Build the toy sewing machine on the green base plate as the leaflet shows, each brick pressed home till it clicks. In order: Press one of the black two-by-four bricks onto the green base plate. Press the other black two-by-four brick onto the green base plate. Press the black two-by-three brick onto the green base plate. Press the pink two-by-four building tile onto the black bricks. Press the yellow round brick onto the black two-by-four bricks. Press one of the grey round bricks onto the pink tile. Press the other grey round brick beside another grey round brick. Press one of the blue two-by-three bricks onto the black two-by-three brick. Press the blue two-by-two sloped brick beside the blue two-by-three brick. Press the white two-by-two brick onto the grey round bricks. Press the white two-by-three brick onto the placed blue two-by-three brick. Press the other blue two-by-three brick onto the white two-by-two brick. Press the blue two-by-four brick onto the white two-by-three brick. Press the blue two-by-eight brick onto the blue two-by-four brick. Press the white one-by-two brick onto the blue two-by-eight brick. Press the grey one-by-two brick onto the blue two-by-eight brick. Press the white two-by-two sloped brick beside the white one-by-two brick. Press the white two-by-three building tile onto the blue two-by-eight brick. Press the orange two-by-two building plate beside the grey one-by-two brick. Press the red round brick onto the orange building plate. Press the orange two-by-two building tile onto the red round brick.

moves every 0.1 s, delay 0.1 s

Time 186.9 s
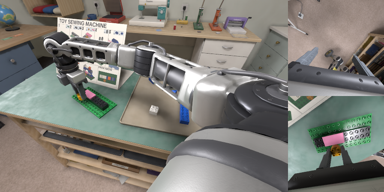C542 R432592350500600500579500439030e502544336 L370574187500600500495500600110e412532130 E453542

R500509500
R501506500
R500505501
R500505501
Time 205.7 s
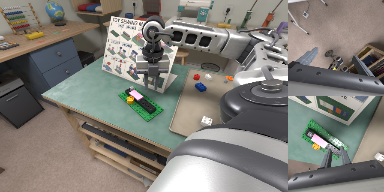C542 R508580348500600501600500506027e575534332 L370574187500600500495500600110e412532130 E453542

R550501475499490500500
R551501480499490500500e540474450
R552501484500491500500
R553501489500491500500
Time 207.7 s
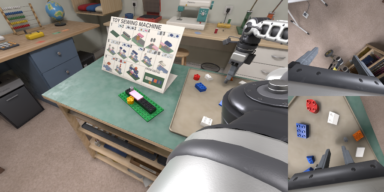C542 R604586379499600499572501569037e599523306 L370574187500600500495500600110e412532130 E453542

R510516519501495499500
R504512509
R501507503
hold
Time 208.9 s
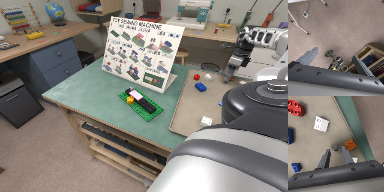C542 R608595386500600500568500573037e592528317 L370574187500600500495500600110e412532130 E453542

R499509500
hold
R500501500
hold
R500500500500500500464
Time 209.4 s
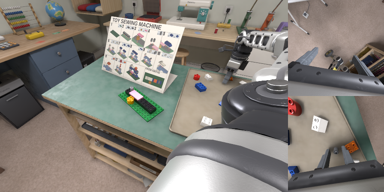C542 R608598386500600500568500573037e591528317 L370574187500600500495500600110e412532130 E453542

hold
hold
hold
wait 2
R499487498
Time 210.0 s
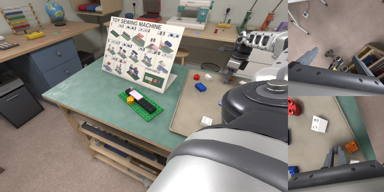C542 R608598386500600500568500573015e591528317 L370574187500600500495500600110e412532130 E453542

R496475495
R489470483500499500500e517490476
R480472471499497500500e522489465
R473479462499495500500
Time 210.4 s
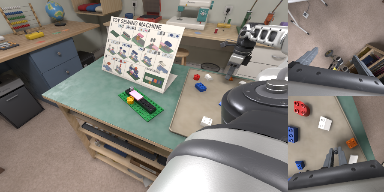C542 R606590383500600501568499574015e595525312 L370574187500600500495500600110e412532130 E453542

R469488457499494501500
R467494455499493501500
R465496456500493501500
R463497458499493501500e508493470
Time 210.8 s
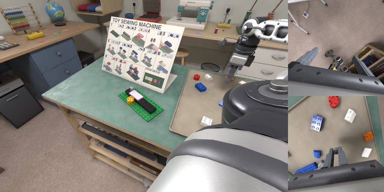C542 R593583366501600500561499579015e603520295 L370574187500600500495500600110e412532130 E453542

R461497460499493501500e506496474
R458497462499493501500e504497480
R455497465499493501500e502497488
R453497470499493500500e500499499
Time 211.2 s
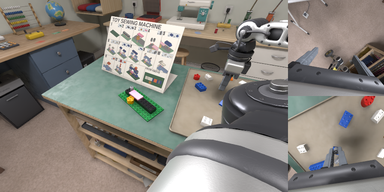C542 R577582349500600501553499585015e606517284 L370574187500600500495500600110e412532130 E453542

R450497474499493500500
R448498479499493501500
R446498485499493501500
R445498492500492501500
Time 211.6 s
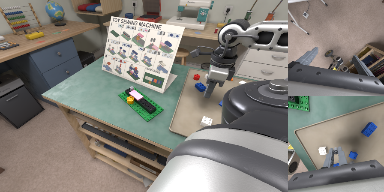C542 R556580338501600500544499590015e605516286 L370574187500600500495500600110e412532130 E453542

R445498497500492500500
R445498503500493500500
R445499509499493501500
R446499514500493501500
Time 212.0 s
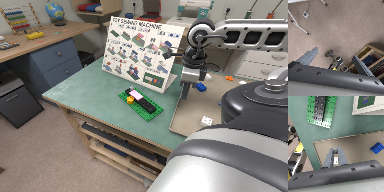C542 R533579337501600500534499594015e598521307 L370574187500600500495500600110e412532130 E453542

R447499518500493500500
R449500522500493500500
R450500525500493501500
R452500528501493501500e450518530
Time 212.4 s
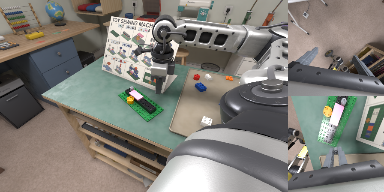C542 R510579344501600499524500597015e580532329 L370574187500600500495500600110e412532130 E453542

R453500530501493500500
R454501531501493500500
R457505530501493500500
R466510524501494501500
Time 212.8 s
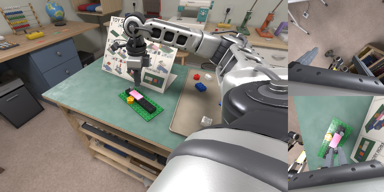C542 R490579357500600499514501599015e558539340 L370574187500600500495500600110e412532130 E453542

R477514517501496501500
R489514509
R497511504
R500506501
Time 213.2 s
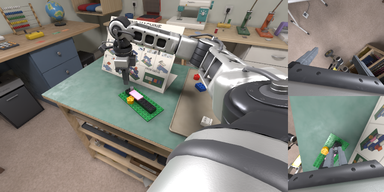C542 R479584364500600500508500600015e547542343 L370574187500600500495500600110e412532130 E453542

R501503500
hold
R500501500
hold
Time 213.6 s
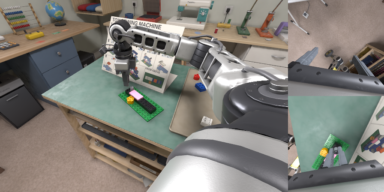C542 R479586364500600500508500600015e547543342 L370574187500600500495500600110e412532130 E453542

hold
R500500500500499500500
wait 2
R499504500
R498509500
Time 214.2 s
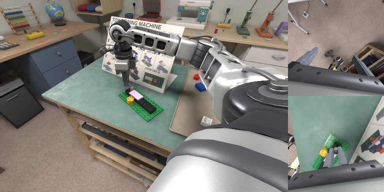C542 R479586364500600500507500600015e547543342 L370574187500600500495500600110e412532130 E453542

R499512500
R500511500
R500509500
R500507500
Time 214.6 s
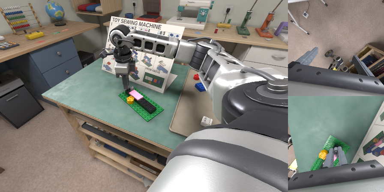C542 R479590364500600500507500600015e547544342 L370574187500600500495500600110e412532130 E453542

R500506500
R500505500
R500504500
R500505500
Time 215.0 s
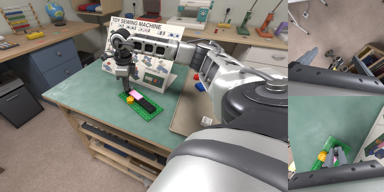C542 R479592364500600500507500600015e547545342 L370574187500600500495500600110e412532130 E453542

hold
R500504500
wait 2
R500502500
R500500500500500500514
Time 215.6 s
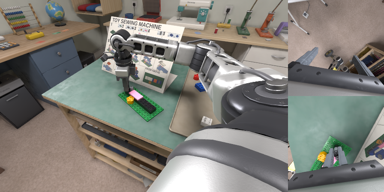C542 R479593365500600500507500600015e547545342 L370574187500600500495500600110e412532130 E453542

R500500500500500500512
hold
hold
R500498500
R501487498
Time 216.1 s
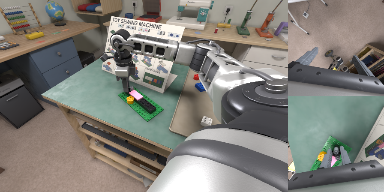C542 R479593364500600500507500600027e547545342 L370574187500600500495500600110e412532130 E453542

R502476494500502500500
R507472480500508500500
R512475465500515500500
R516483455499519500500
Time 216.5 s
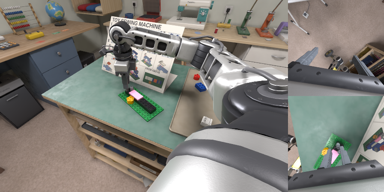C542 R480585360500600500512500599027e549543342 L370574187500600500495500600110e412532130 E453542

R519492451499520500500
R526499453499520499500
R533501459499520499526
R542502472499520500500
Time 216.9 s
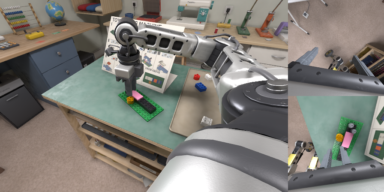C542 R488580341500600501539500592027e559540340 L370574187500600500495500600110e412532130 E453542

R550503484499520500500
R554503495499520500500
R553503503500520500500
R552503510500520499500e545472457
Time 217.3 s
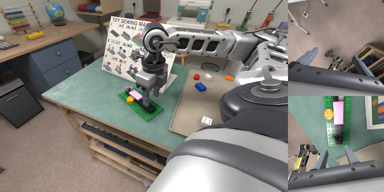C542 R508581333500600500564500577053e580532329 L370574187500600500495500600110e412532130 E453542

R552503515499520499500e536477457
R551503519499519500500
R550503521500519500500
R549503523500520500500
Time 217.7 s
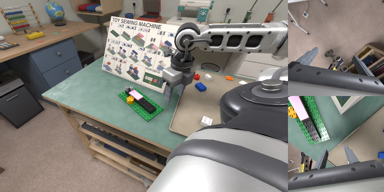C542 R530583339500600500584500555053e596521310 L370574187500600500495500600110e412532130 E453542

R549503524500520500500
R548503525500519499500
R547503527501519499500e505497487
R547503527501520499500e503500492
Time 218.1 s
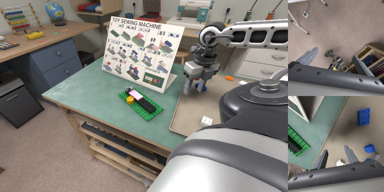C542 R551584349500600500596501529053e601515298 L370574187500600500495500600110e412532130 E453542

R546503528500520500500e501501498
R545503527500519500500e500501501
R542504526500519500500e499502504
R533505521501519499500e498503506
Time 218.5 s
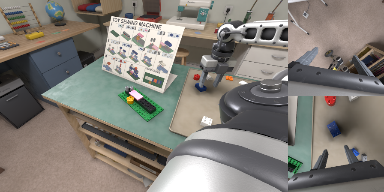C542 R571585360499600500600501500053e602516297 L370574187500600500495500600110e412532130 E453542

R523506515501518499500
R512504508500512499500
hold
hold
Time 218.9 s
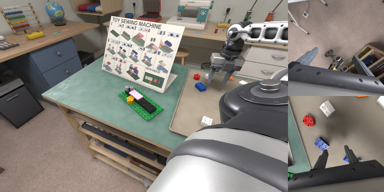C542 R582587367500600500597500475053e601517299 L370573187500600500495500600110e412532130 E453542

hold
hold
hold
B500500493
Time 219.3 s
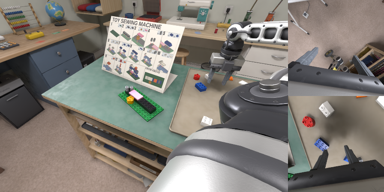C542 R582587367500600500597500475053e601517299 L370573187500600500495500600110e412532130 E453542

B500500480
R501500499 L500500501 B500500464
B500500451
L500500501 B500500440
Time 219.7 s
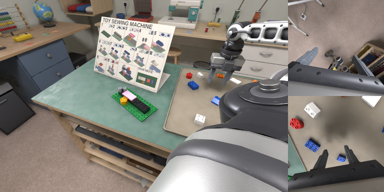C542 R582587367500600500597500475053e600516301 L370574187500600500496500600110e414532129 E453542

R501500500 B500500433
L500500501 B500500428
B500500426
B500500427
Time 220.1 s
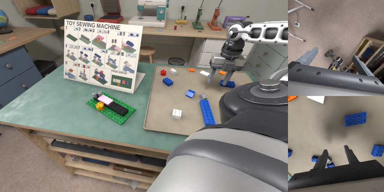C542 R582587367500600500597500475053e599516301 L369574188500600500495500600110e414532128 E453542

B500500432
B500500441
B500500451
L500500499 B500500464
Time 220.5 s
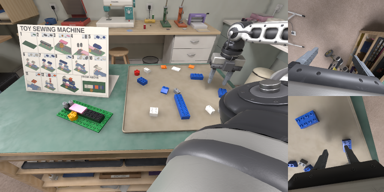C542 R582587367500600500597500475053e600516300 L369574188500600500495500600110e413532129 E453542

R499500500 B500500478
L500500499
R498500501 L500500499
L500500499
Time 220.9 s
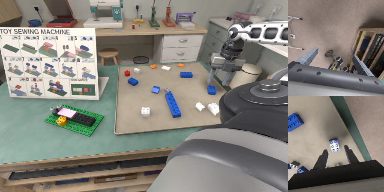C542 R582587367500600500597500475053e601516299 L370574187500600500495500600110e412532131 E453542

hold
hold
R498510501
R496520501500499500500
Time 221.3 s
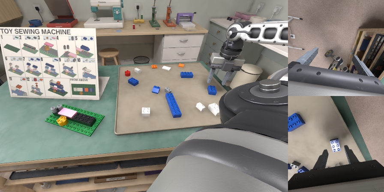C542 R582587367500600500597500475053e601516299 L370574187500600500495500600110e412532130 E453542

R497525501
R499524500
R500516500
R500507500
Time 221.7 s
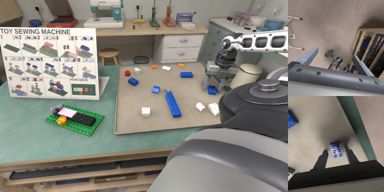C542 R581597367500600500597500476053e600518302 L370573187500600500495500600110e412532130 E453542

hold
hold
R500500500500500500460
R500500500500500500460
R500500500500500500460
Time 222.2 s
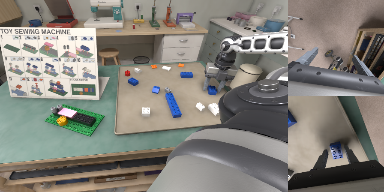C542 R581598367500600500597500476041e600518302 L370573187500600500495500600110e412532130 E453542

hold
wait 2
R498487499
R493474498
R479468494500497500500e503498493
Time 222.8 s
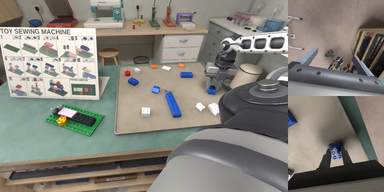C542 R580596367500600500597500476031e600518302 L370573187500600500495500600110e412532130 E453542

R464470489500494500500
R453479486500489500500
R449488484499485500500
R446494484499483501500
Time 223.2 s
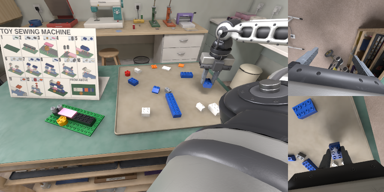C542 R567584363500600501599500485031e600516300 L370574187500600500495500600110e412532130 E453542

R446495484499483501500
R446496483500483500500
R446497483500484500500
R446497483500484501500
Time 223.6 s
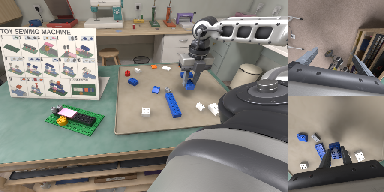C542 R544582356500600500600500510031e597519308 L370574187500600500495500600110e412532130 E453542

R446497484499483501500
R446497484500483500500
R445498484500483500500
R445498484500483500500
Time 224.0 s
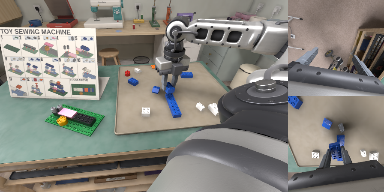C542 R521581349500600500594500534031e587527322 L370574187500600500495500600110e412532130 E453542

R446498484500483500500
R446498483500483501500e449521528
R446498483500483501500e446515524
R446498484500483500500e443513520
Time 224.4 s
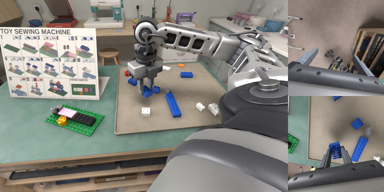C542 R497580342500600500582500557031e568538336 L370574187500600500495500600110e412532130 E453542

R446499484500483500500
R446500483500484500500e443505510
R446500483500484501500e445495506
R446499483500483501500e448488503
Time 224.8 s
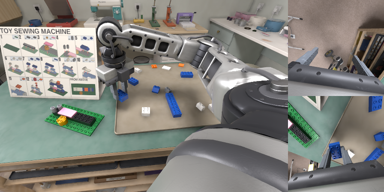C542 R474579336501600500566500575031e543542343 L370573187500600500495500600110e412532130 E453542

R446500484500483501500
R446502484500483501500
R449505484500484501500
R460510488500487501500
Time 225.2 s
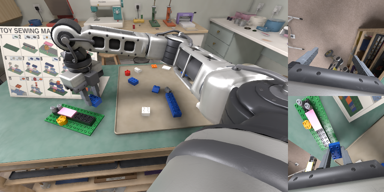C542 R451579329501600500545500589031e520539343 L370573187500600500495500600110e412532130 E453542

R473514492500491500500
R487514497
R496511499
R500506500500500501500
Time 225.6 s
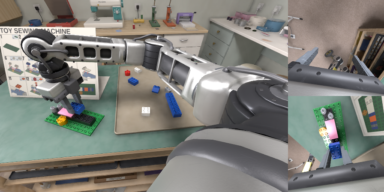C542 R438584325501600500532500595031e508540339 L370573187500600500495500600110e412532130 E453542

R500503500
hold
hold
hold
